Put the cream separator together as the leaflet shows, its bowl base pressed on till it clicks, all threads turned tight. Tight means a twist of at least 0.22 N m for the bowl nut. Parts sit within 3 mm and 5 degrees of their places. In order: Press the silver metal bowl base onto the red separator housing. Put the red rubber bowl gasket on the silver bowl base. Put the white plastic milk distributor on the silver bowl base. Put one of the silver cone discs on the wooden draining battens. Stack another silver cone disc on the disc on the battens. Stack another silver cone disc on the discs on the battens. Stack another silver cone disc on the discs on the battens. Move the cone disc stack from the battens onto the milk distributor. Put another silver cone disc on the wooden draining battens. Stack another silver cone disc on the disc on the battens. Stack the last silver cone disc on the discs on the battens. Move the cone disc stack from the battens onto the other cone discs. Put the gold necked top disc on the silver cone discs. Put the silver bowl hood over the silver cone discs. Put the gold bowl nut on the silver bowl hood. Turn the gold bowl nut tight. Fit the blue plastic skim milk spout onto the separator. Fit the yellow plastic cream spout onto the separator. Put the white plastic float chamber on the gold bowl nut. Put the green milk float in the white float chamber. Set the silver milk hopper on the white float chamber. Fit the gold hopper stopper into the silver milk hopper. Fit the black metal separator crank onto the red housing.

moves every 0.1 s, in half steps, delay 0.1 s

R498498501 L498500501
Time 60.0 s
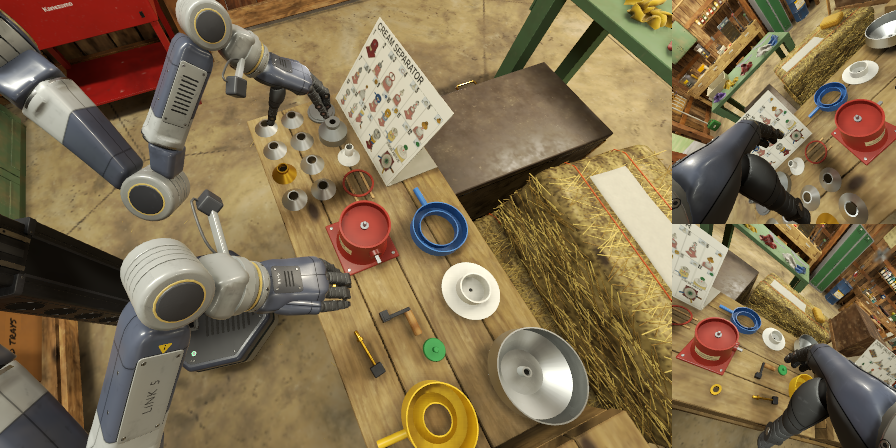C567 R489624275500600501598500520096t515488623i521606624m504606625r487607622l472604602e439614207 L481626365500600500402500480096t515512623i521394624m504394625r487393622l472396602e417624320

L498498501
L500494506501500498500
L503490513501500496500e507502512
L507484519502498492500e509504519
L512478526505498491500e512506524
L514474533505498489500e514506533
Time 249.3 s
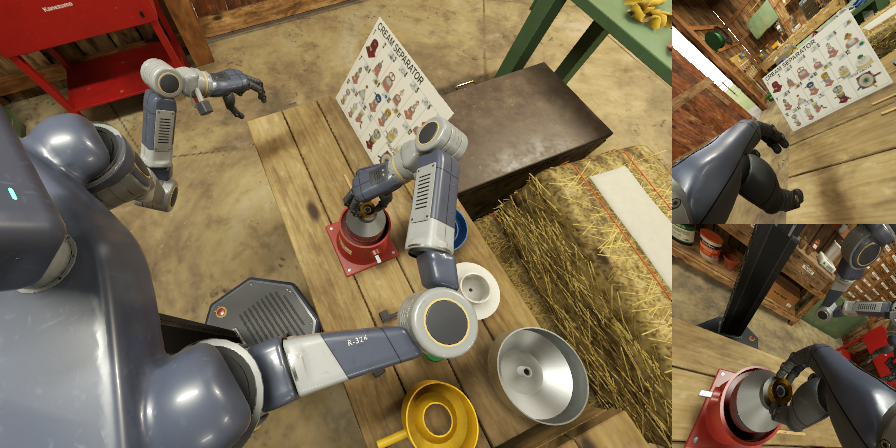C567 R519660328500600500400500490031t514524625i524569625m506570625r490541566l479539560e536616260 L441663410521597516423526442060t515491624i523416626m507416625r490460566l479461559e379679350

Rt501505499m500498499r500500499l500501499
R501500498t502512498i499497499m500496499r500500497l500500498
Rt502514497i499496498m500494498l501500497
R500500497500504500500t501509498i499496499m500495499r500500497l501501497
R498500499500522500500t500509498i499495499m500494498r500500497l501501497
R498498499500546500500r500500497
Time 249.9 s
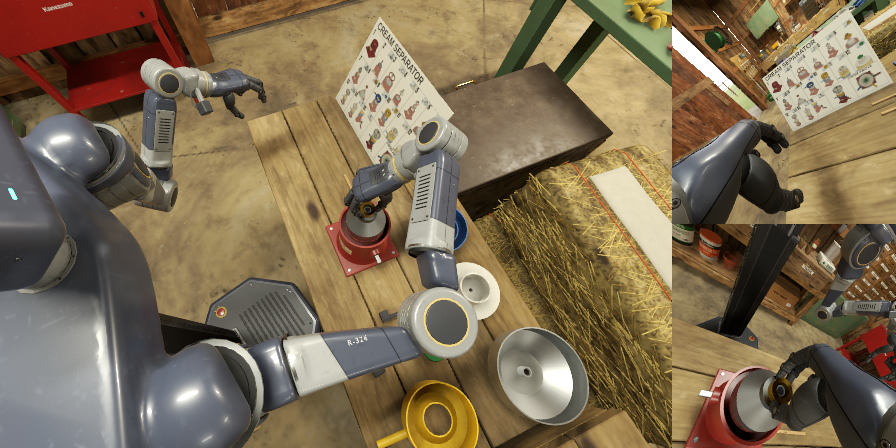C567 R519660328500600500400500491029t515525624i524569625m506570625r490541563l479539557e536616260 L441663410521597516423526442060t515491624i523416626m507416625r490460566l479461559e379679350

R500500497501574498500t501511498i499494499r500500497l500500498e515510426
R500500497503596500500r500500497l500500498e515506405
R501500498502604501500t501512497m500494498l500500498e509498400
R501500498502604501500t501513497i499493498m500493498r500501497l500501498
R501500498501598498500t501514497l500501498e499468423
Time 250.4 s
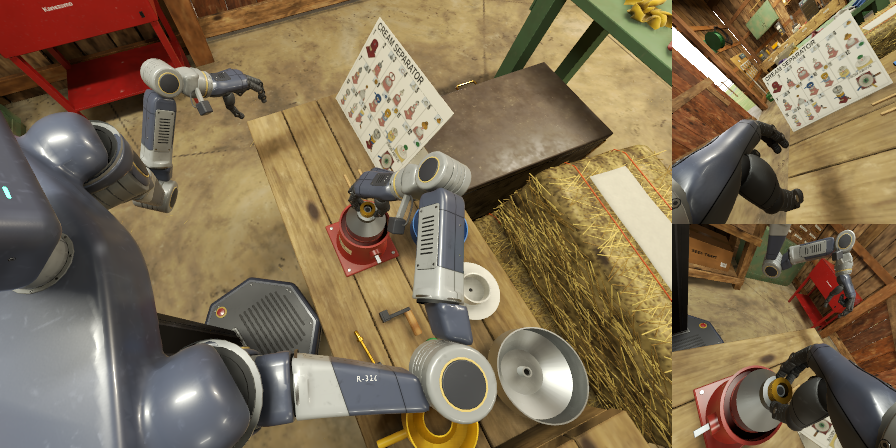C567 R519660328500600499420500560029t515525624i524568625m506569625r490541559l479540553e540617239 L441663410521596516423526442060t515491624i523416626m507416625r490460566l479461559e379679349

R503498500501592498500e495434441
R503498500503584500500r500501499l500501499e490416465
R503498500503574500500
R503498497500570500500e490440499
R503498497500570500500e497476513
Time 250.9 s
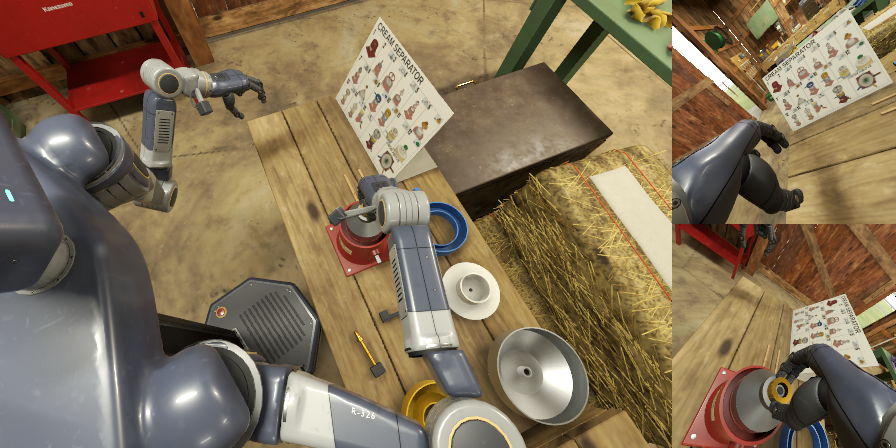C567 R519660328500600500490500600028t515525624i524568625m506569625r490542557l478541551e538601226 L441663410521597516423526442060t515491624i523416626m507416625r490460566l479461559e379679350

R501500498501574498500e506518526
R504498498501576498500e509522539
R504498498500584500500
R504498498500596500500
R504498498501602498500e489482606
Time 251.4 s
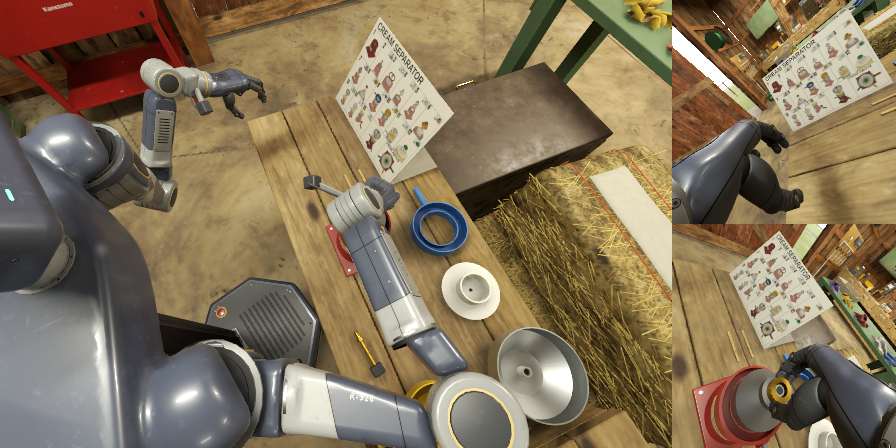C567 R519660328499600500558501581028t515525624i524568625m506568625r490542556l478542551e538600235 L441663410521597516423526442060t515491624i523416626m507416625r490460566l479461559e379679350

R504498498500606497500e482482611
R505498497498608499500
R504498495498606499500e466480599
R502498494498592499500e457456582
R502496494498572499500i499495499m500496499r500501499e465466557
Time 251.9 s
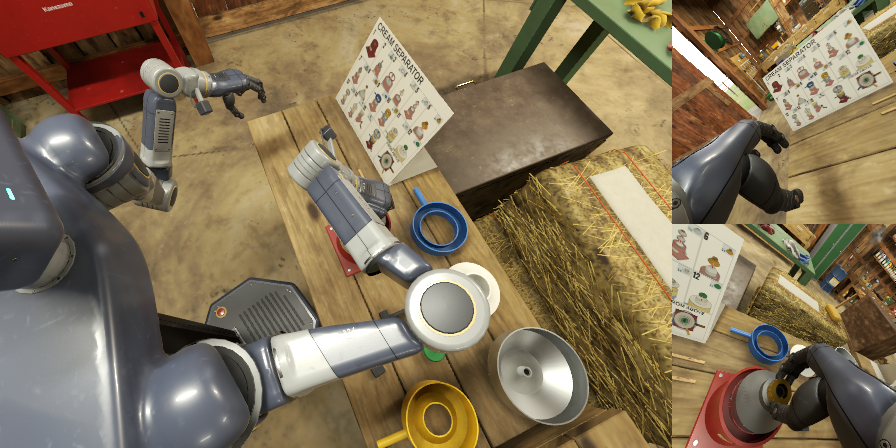C567 R519661328499600501600501496028t514524625i524567625m506567625r490542556l478542551e533596263 L441663410521597516423526442060t515491624i523416626m507416625r490460566l479461559e379679350

R502496494498544499500t501507499i500498500m500498500e478480532
R504496495500518500500t501500500i500501500m500500499r500499500
R502498494500506500500t501498500i500502500m500501500r500499501
R501498496t501498500i500503500m500503500
Rt501498499i500504500m500505500
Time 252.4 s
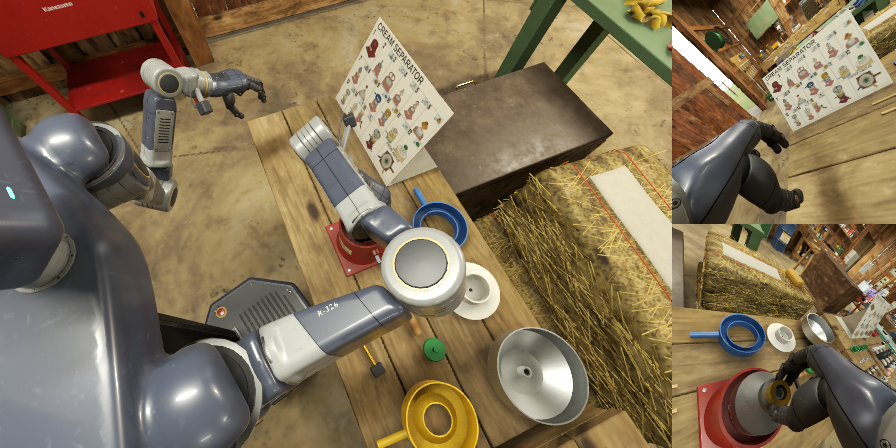C567 R520660328501600501592500461032t513520625i524568625m506567625r490542556l478542551e528591271 L441663410521597516423526442060t515491624i523416626m507416625r490460566l479461559e379679350

Ri500502500
Rm500502500
hold
R500500497500486500500i500501500r500499502l500499501
R500500497500464500500t500501500m500501500r500499504l501498505
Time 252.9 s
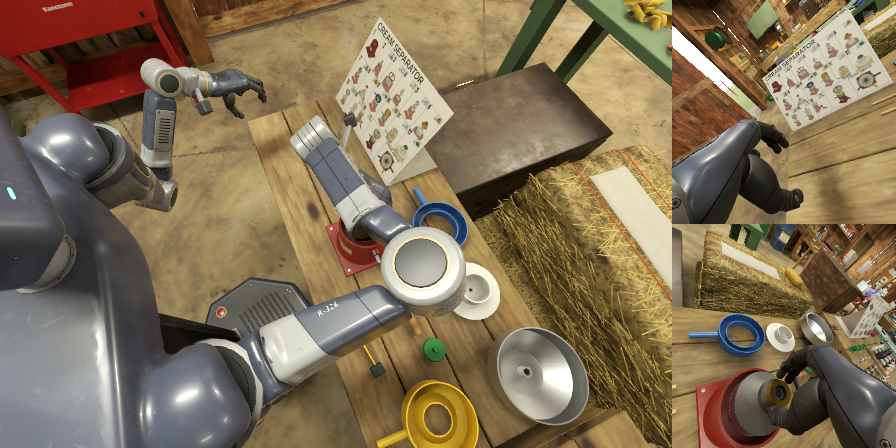C567 R520660328500600500593500462038t514519624i524571625m506572625r490542557l478542551e528591271 L441663410521597516423526442060t515491624i523416626m507416625r490460566l479461559e379679350

R500498497499436502500i500502500r500499503l500499504
R500498497499412502500t501501500l500499503e522478427
R500500497500398500500r500500502l500500502e530496410
R500500497500394500500e535524394
R500500497502396501500r500500502l501500502
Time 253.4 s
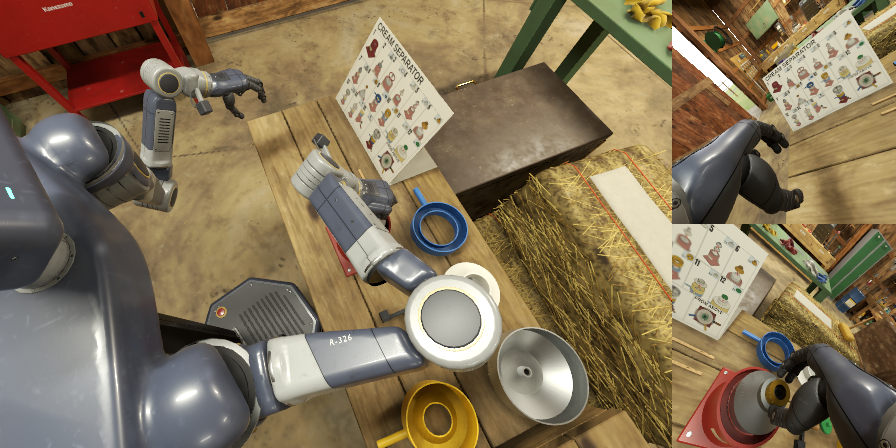C567 R520660328500600499594500535039t515519624i524573625m506573625r490541561l478540556e533588256 L441663410521596516423526442060t515491624i523416626m507416625r490460566l479461559e379679350

R498500499502398501500r500500502e518526389
R498500499500406500500l500500502
R497498497502416501500t500501500r500500502
R498498499502424501500r500500502e503532447
R500498500502428501500l501500501
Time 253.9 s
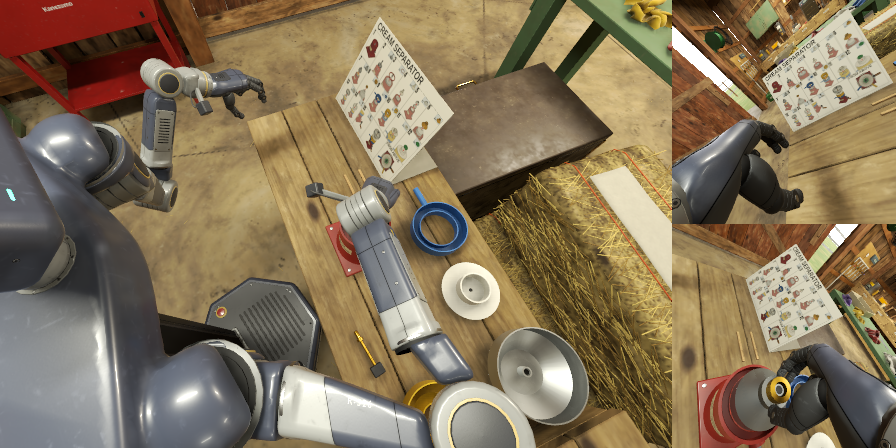C567 R520660328500600499531501595038t515520624i524573625m506573625r490541564l478540559e537596231 L441663410521597516423526442060t515491624i523416626m507416625r490460566l479461559e379679350

R499500502502428501500r500500502
R498500499502428501500e507552495
R500500497500422500500
R498498499500416500500e509560536
R497500500500410500500
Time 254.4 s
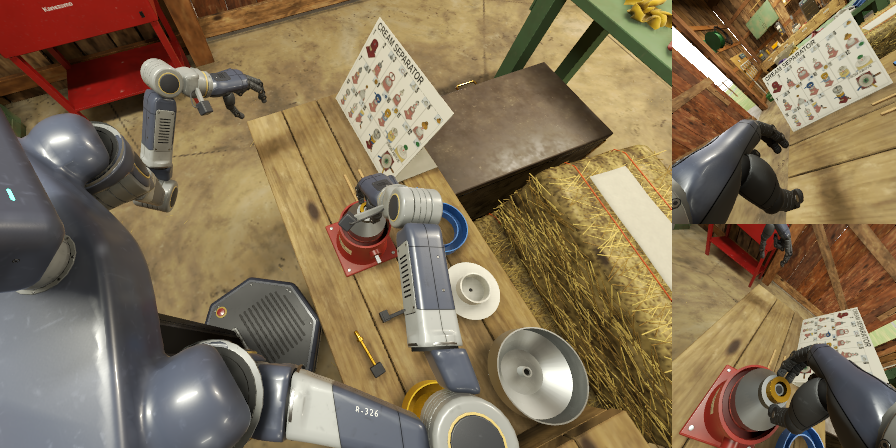C567 R520660328500600500462500592038t515520624i524573625m506573625r490540566l479540559e539609227 L441663410521597516423526442060t515491624i523416626m507416625r490460566l479461559e379679350

R498500499498402499500e503532574
R497500497498396499500
R497498500500394500500e491500603
R497498497500402500500
R498498496498422499500
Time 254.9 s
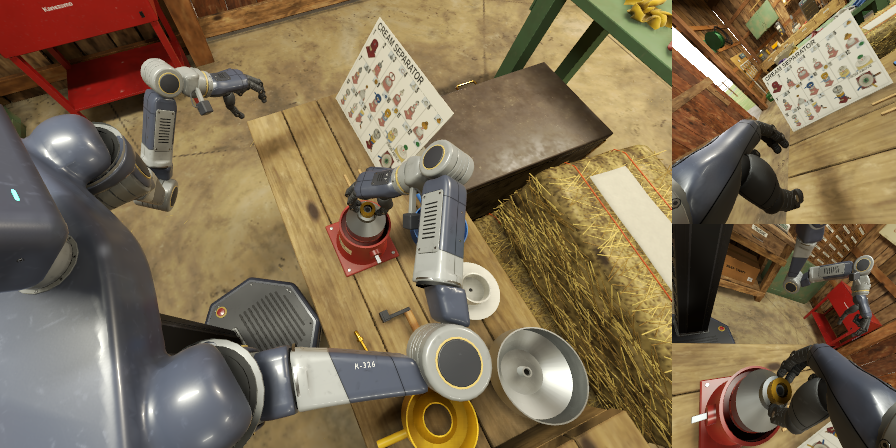C567 R519660328499600501403499523038t515520624i524573625m506573625r490540566l479540559e539617248 L441663410521597516423526442060t515491624i523416626m507416625r490460566l479461559e379679350

R500500497498448499500
R500498497500476497500
hold
R500500497
R500500497500500500500
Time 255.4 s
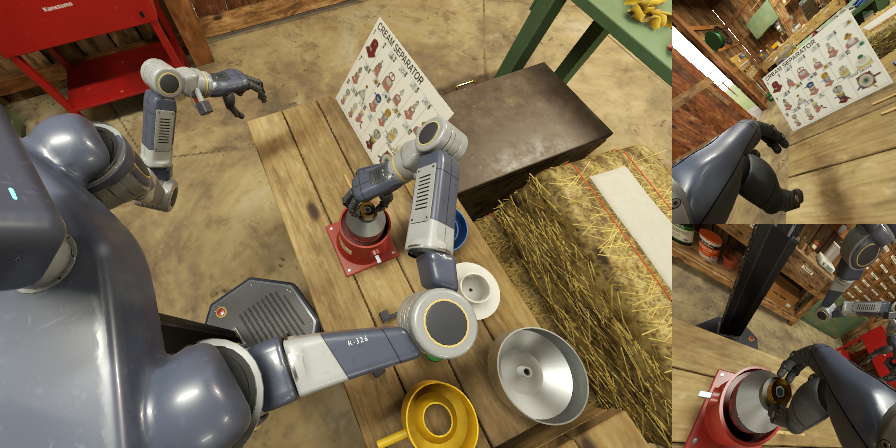C567 R519660328500600500400500491038t515520624i524573625m506573625r490540566l479540559e536616260 L441663410521597516423526442060t515491624i523416626m507416625r490460566l479461559e379679350

hold
hold
R500500500
R500502500t500504500i500496500m500496500
hold
Ri500496500m500496500
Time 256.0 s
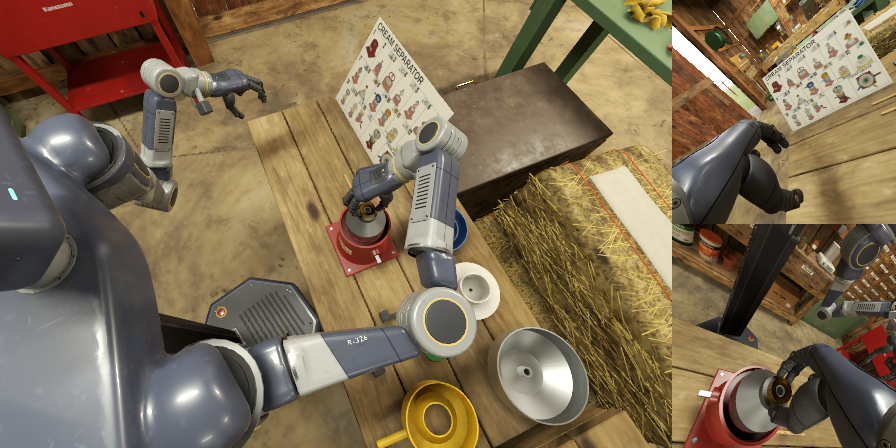C567 R519661328500600500400500490034t515522624i524571625m506571625r490540566l479540559e536616260 L441663410521597516423526442060t515491624i523416626m507416625r490460566l479461559e379679350

Rt500503500i500499500m500496500
Rt500499500i500501500m500496500
Rt500501500i500499500m501500500
Rt500507499i499497500m500498499r500500498l500500499
Rt501511498i499495499m500497499r500500497l500500497
R501500496500508500500t501508499i499496499e502496494
R500500497500528500500t501508499i499495499m500496499r500500497e508496472
R500500497501554498500t501508498r499500497l500500498
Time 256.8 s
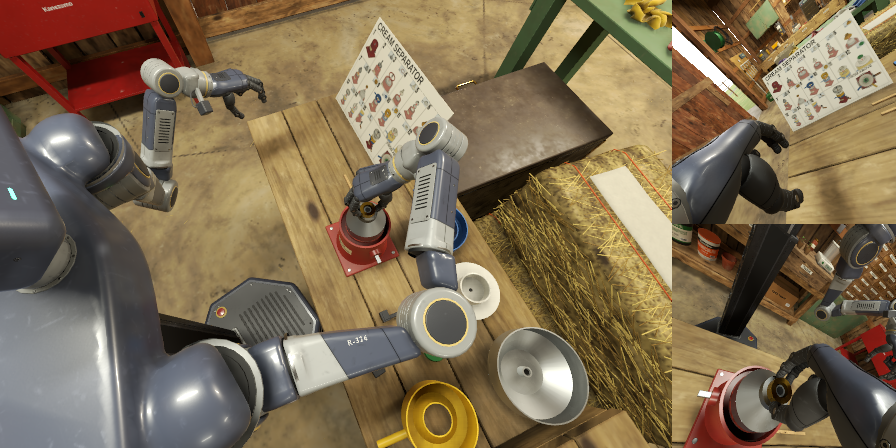C567 R519660328499600500400499493030t515525624i524570625m506569625r491540564l479540557e536616259 L441663410521597516423526442060t515491624i523416626m507416625r490460566l479461559e379679349

R500500497501580498500t501510498m500495498l501500498
R501500498500596500500t502511497i499494499r500500497l501501498e512506408
R501500498500602500500t502512497m499494498l500501498e508488404 Le502500504
R501500498501602498500i499493498r500501497l500500498
R501500498503598500500l500500498e497462426
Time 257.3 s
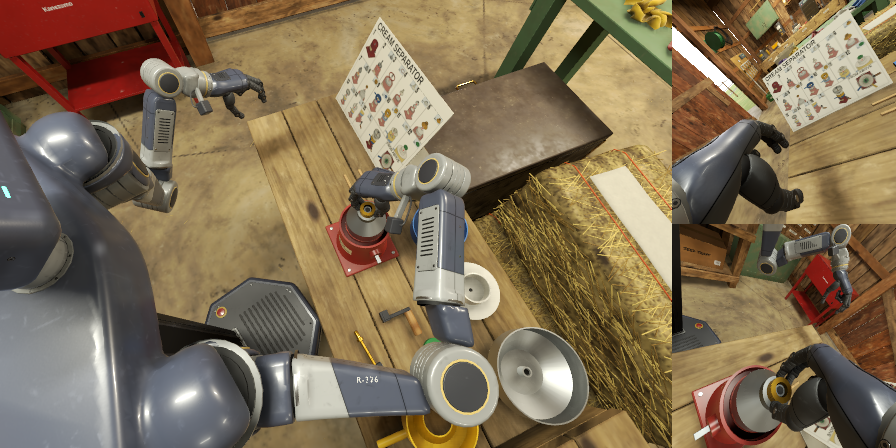C567 R520660328500600499422501563029t515525624i524570625m506568625r490540560l479540554e540616239 L441663410521597516423526442060t515491624i523416626m507416625r490460566l479461559e379679349

R501498498503592500500e492424448
R501498498501582498500m500496499r500501498l500501498
R500498497503572500500
R500498497502570501500e492454504
R501498498500570500500i499493499r499501499e501494517
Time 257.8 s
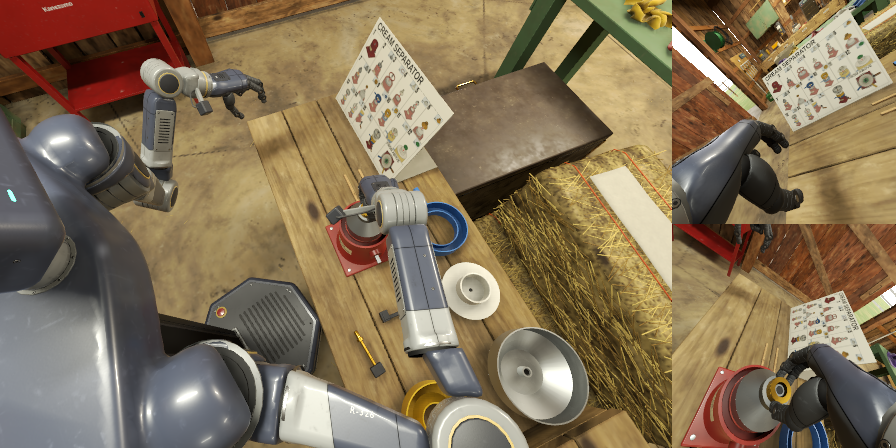C567 R520661328500600500494500600029t515525624i524570625m506568625r490542557l478541551e537599226 L441663410521597516423526442060t515491624i523416626m507416625r490460566l479461559e379679350

R500498500500572500500e509528529
R500498500502572501500e513550537
R500498500501564498500e511544546
R502498501501552498500
R502498501500530500500
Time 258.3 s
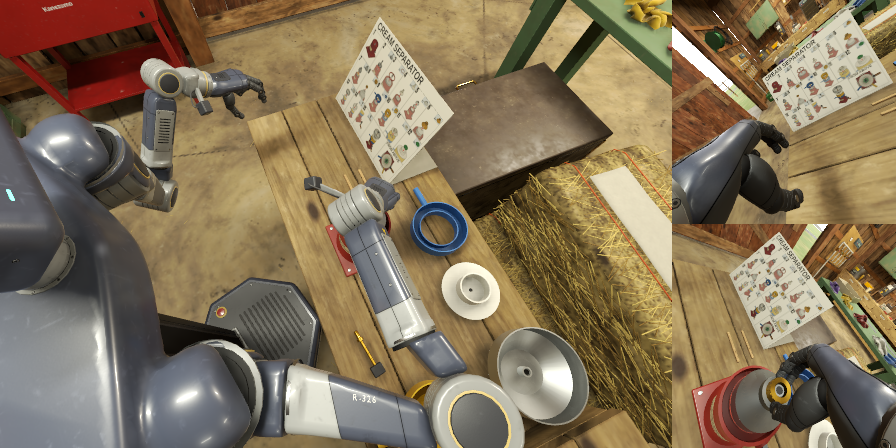C567 R520661328500600500555500583029t515524624i524569625m506567625r490542556l478541551e539605234 L441663410521597516423526442060t515491624i523416626m507416625r490460566l479461559e379679350

Rt502513497r500501500
hold
Rt503514497
Rt504518496i499493498m500495498
Rt505527491i498488496m500490496
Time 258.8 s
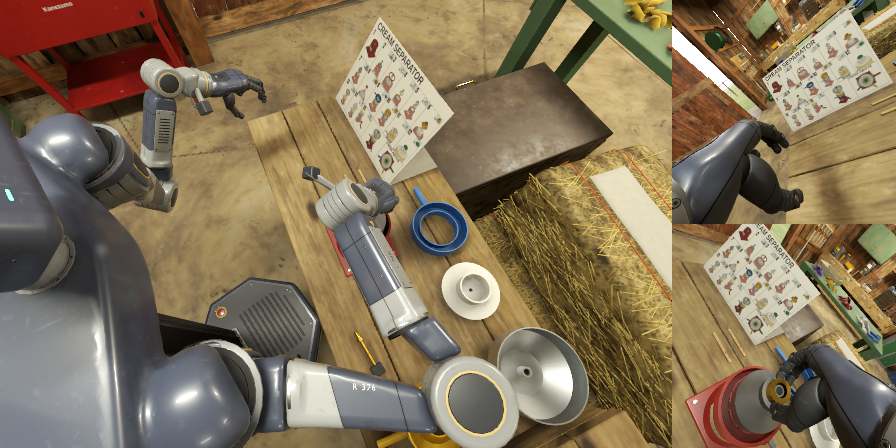C567 R520661328500600501565500576029t514524624i524568625m506567624r490543556l478541551e539605237 L441663410521597516423526442060t515491624i523416626m507416625r490460566l479461559e379679349

R501498498498504499500t505528491
R501498498500522500500t505530490i498486496m500488496
R500496500500542500500i498485496e497486544
R502498501500550500500
R502498501500550500500i498486496
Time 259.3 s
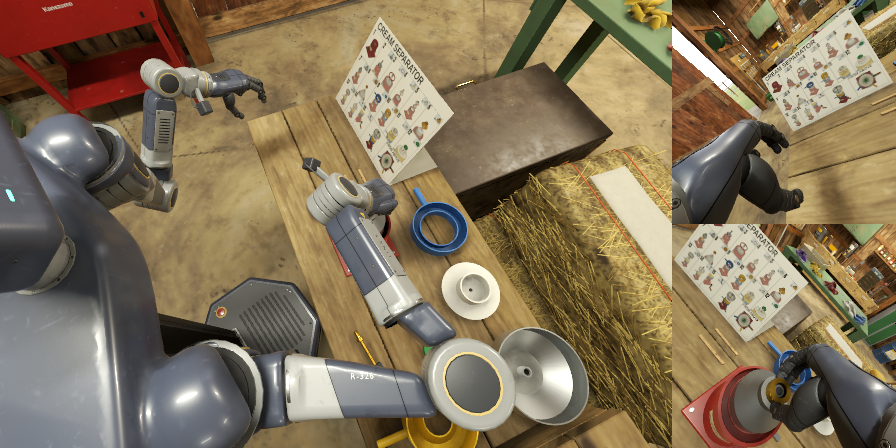C567 R520661328500600501580500560027t514524624i524567625m506566624r490543556l478541551e539604242 L441663410521597516423526442060t515491624i523416626m507416625r490460566l479461559e379679350

R501498498500550500500
R501498498498550499500e489496556
R503498500498550499500
R503498500500550500500e484496552
R501498498499552502500e482474545
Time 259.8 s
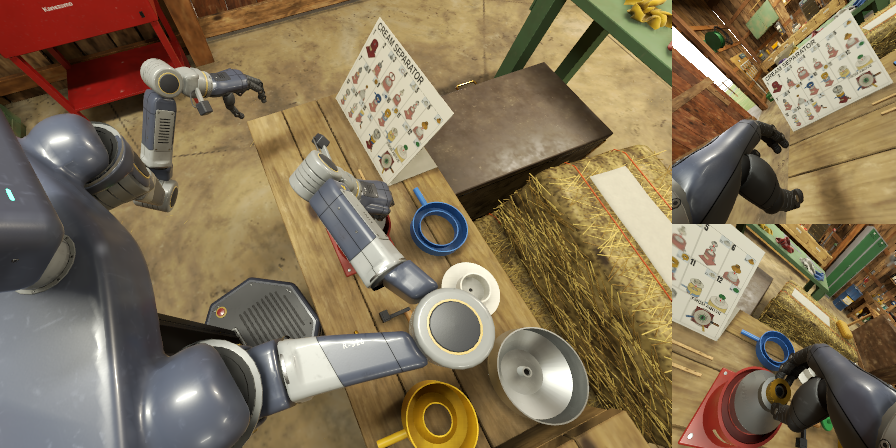C567 R520661328500600501598500518027t512524624i524566625m506566625r490543556l478541551e537603256 L441663410521597516423526442060t515491624i523416626m507416625r490460566l479461559e379679350

R503496497500546500500t509531489i498488496e478462542
R503496497498528499500t511531489
hold
Rt514530489
hold
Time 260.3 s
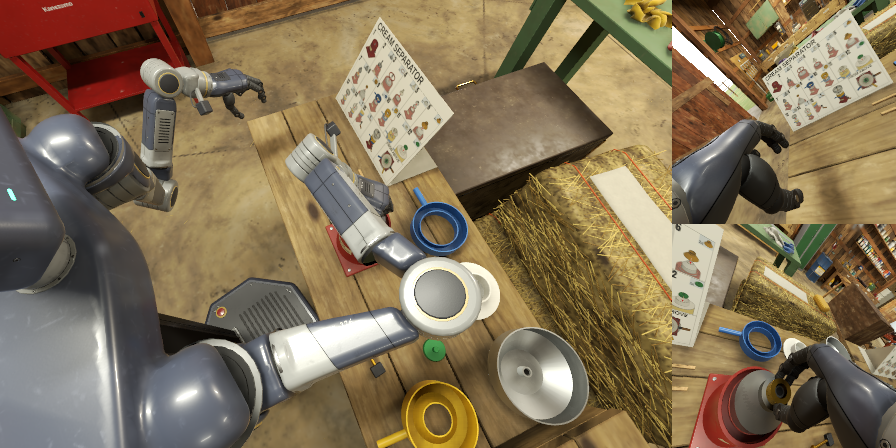C567 R519661328500600500600500493026t509525624i525566625m506566625r490543556l478541551e533598264 L441663410521597516423526442060t515491624i523416626m507416625r490460566l479461559e379679350

Rt511522494i498491498m499492497
Rt503506499i499497499m500498499
Rt498499500i500501500m500501500
Rt498498500i500502500m501503500
Rt499498499i500504500m500504500
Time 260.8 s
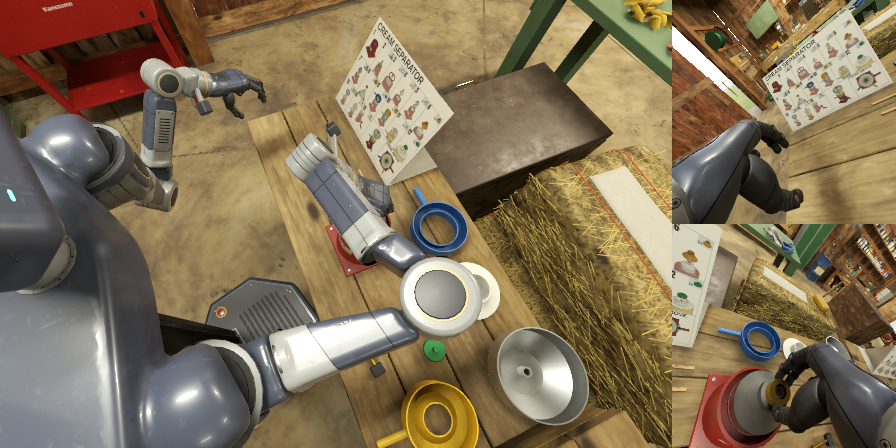C567 R520661328501600500600499492030t509522624i525567625m506566625r490543556l478541551e533598264 L441663410521597516423526442060t515491624i523416626m507416625r490460566l479461559e379679350

Rt500497499i500505500m500505500
Rt504498500m500504500r500500503l501498503
Rt506499500i499503500m500503500r500497506l501498505
R500496497t505501501r500499504l500499504
R500480497r500498505l500500502e494472498
